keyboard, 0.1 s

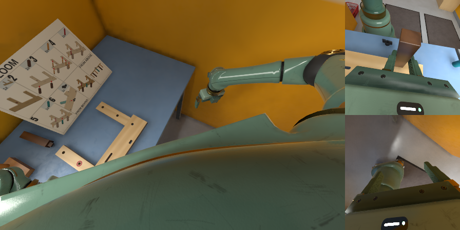R 199 636 343, 0 100 -2, 95 1 31, 110. L -323 535 -117, 71 58 -40, -49 0 -87, 31. Base. Camera 627, 2 92 39, 100 -2 0

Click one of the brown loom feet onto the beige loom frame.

R> r1 s1 L> a1 f2 x10
